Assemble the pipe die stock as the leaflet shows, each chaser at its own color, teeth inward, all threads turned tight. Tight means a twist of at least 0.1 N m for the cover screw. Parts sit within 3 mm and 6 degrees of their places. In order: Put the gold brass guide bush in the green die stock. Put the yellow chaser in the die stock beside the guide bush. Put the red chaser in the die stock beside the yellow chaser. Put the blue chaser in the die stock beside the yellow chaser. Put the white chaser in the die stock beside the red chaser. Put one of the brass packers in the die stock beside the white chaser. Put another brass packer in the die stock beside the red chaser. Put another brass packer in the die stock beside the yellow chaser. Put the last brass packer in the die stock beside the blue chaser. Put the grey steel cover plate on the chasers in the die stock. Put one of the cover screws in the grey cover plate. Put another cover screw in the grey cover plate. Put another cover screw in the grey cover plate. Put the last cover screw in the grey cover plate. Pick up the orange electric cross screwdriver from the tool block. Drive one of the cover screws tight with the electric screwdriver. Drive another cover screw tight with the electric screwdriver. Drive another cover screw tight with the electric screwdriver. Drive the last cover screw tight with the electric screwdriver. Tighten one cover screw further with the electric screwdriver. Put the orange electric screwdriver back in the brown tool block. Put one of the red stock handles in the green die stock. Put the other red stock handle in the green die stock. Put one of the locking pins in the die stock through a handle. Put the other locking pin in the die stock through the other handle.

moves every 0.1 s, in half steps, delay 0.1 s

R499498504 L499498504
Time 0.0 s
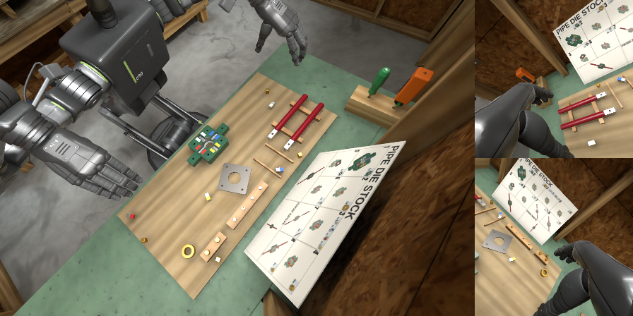C566 R423607290500600500588500452096t515488623i521606624m504606625r487607622l472604602e341607291 L516614375500600500412500548096t515512623i521394624m504394625r487393622l472396602e491602458

B501497494
B503489479
R498498499 L498498499 B506480461
B508473447
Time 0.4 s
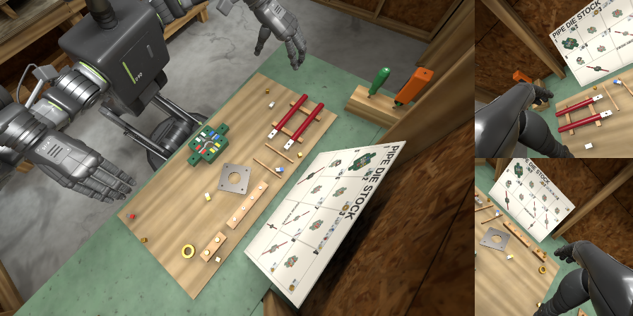C566 R415606286500600500585500447096t515488623i521606624m504606625r487607622l472604602e333607289 L513615365500600499415500552096t515512623i521394624m504394625r487393622l472396602e492602447

B508471443
B507474450
B505482467
B502493486
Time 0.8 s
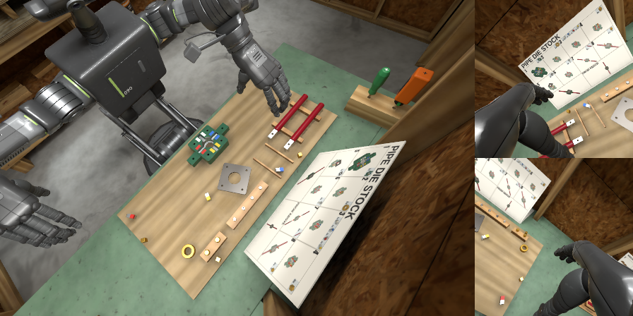C566 R391608268500600501577500436096t515488623i521606624m504606625r487607622l472604602e312607285 L499615333500600501423500564096t515512623i521394624m504394625r487393622l472396602e491601420

hold
hold
hold
hold
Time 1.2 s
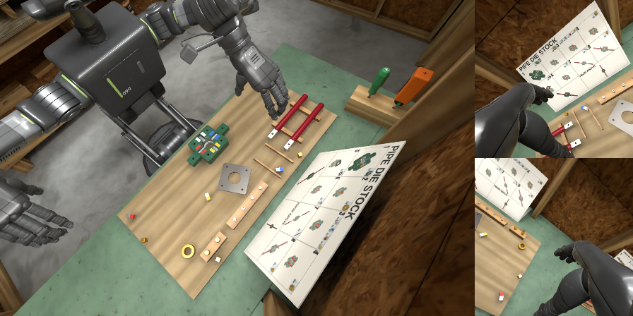C566 R392606270500600500577500436096t515488623i521606624m504606625r487607622l472604602e312607286 L500615335500600500423500564096t515512623i521394624m504394625r487393622l472396602e491602420

hold
hold
hold
R500496506 L500498506
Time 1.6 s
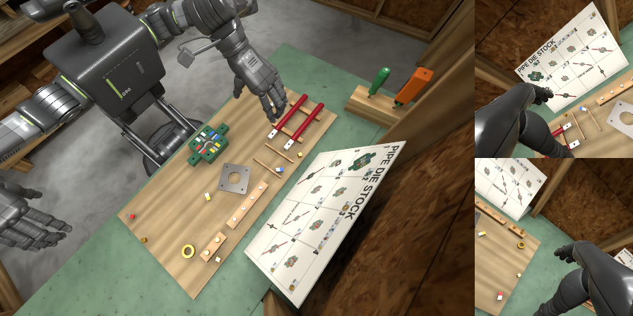C566 R391607269500600500577500436096t515488623i521606624m504606625r487607622l472604602e312607286 L499615333500600500423500564096t515512623i521394624m504394625r487393622l472396602e491602420

Lm500503500
Li498500500m500520498r500513502l500503502
Li496500500m500547483r500546492l502524507
Li495500500m502556459r502561468l506556494
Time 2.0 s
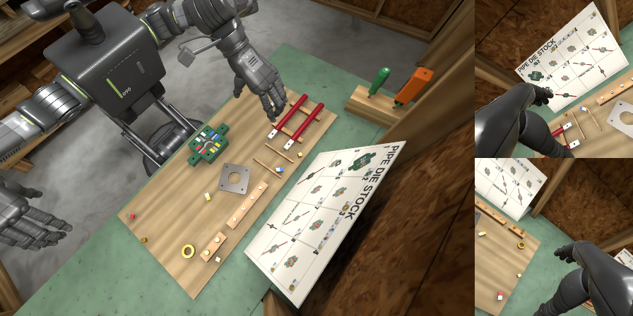C566 R391607269500600500577500436096t515488623i521606624m504606625r487607622l472604602e312607286 L499615333500600500423500564091t515512623i519394624m504417622r487412623l472403606e491602419

Lm502539454r503550450l507561465
Li498500500m502515467r502521454l505537452
Lr501504475l502510467
Ll500499486
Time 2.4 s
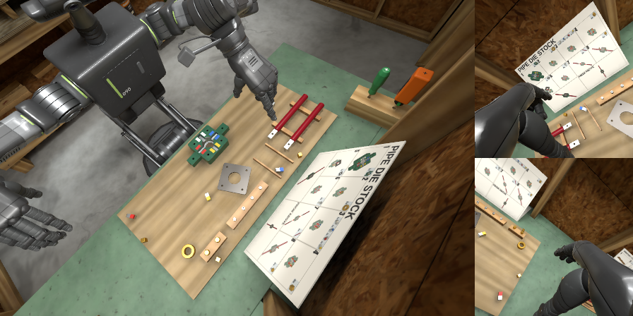C566 R391607269500600500577500436096t515488623i521606624m504606625r487607622l472604602e312607286 L499615333500600500423500564072t515512623i516395624m506456575r490460569l479462564e491602420

hold
Rm500497500 L500498503r500500499l500499497
Ri498500500m500480498r500487501l500497502
Ri496500500m500453483r500460494l502476507
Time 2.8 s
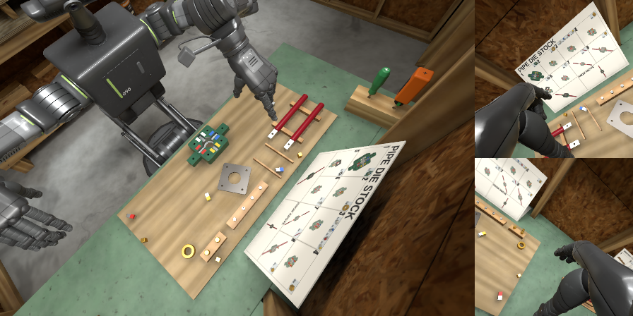C566 R391607269500600500577500436096t515488623i521606624m504600625r488604622l472604603e312607286 L499615333500600500423500564072t515512623i515395624m506456575r490460566l478461560e491602419

Ri495500500m502444459r502439468l506444494
Rm502461454r503449451l507439465
Ri498500500m502485467r502476453l504462454
Rr501495474l501490464
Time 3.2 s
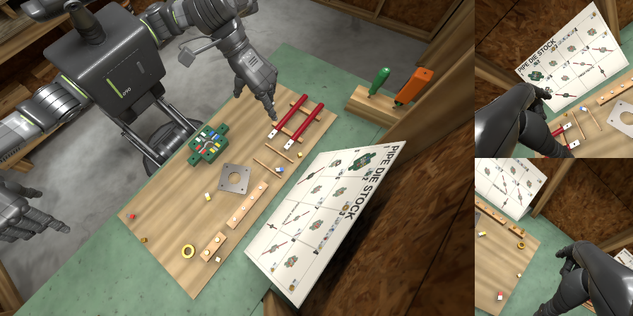C566 R391607269500600500577500436071t515488623i516604624m506544578r490540576l479538575e312607286 L499615333500600500423500564072t515512623i515395624m506456575r490460566l478461560e491602419

Rl500500488
R500498503t500501500i500499500r500500497l501501495 Lt500499500i500501500
R511508499500502500500t500506501i500493501 L503490503500504500500t500494502i500506502
R525524495500506500500t500512501i500489501 L509482502500508500500t500488501i500511501
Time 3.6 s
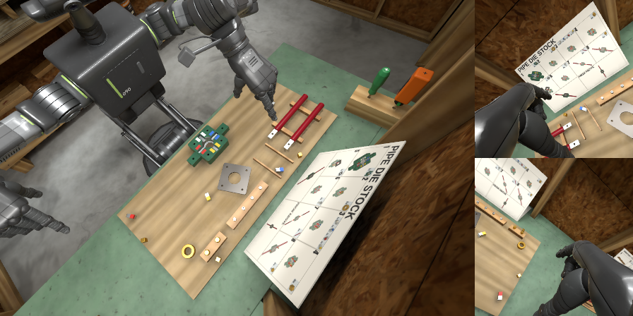C566 R392607269500600500576500436068t515490623i516602624m506544575r490540566l479539560e312607285 L499614333500600500424500564070t515511623i516396624m506456575r490460566l478461560e491601419

R544546488500512500500t500515501i500486501 L524506499500526500500t500485501i500515501
R560564482500518500500t500513500i500487500 L541548495500546500500i500512500
R575580477500522500500t500505500i500494500 L559590492500564500500t500490500i500510500
R585588475500524500500t500503500 L565608492499574502500t500488500i500512500
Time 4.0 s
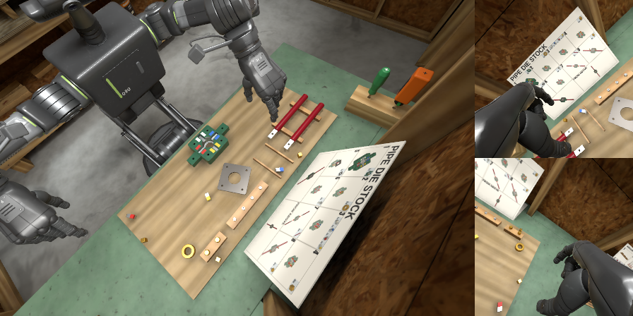C566 R402619265500600501569501428045t515505624i516587625m506544575r490540566l479539560e317608283 L506621332500600501443499582046t515495625i516413626m506456575r490460566l478461560e494609422

R587594475498524499500t500503500i500499500 L567616492497578500500t500487500i500511500
R589596473498526499500e560496482 L565614492497578500500t500490500i500511500
R589596473498526499500 L556602493498570499500t500492500i500505500
R588596470498526499500 L548588493498562499500t500499500i500504500
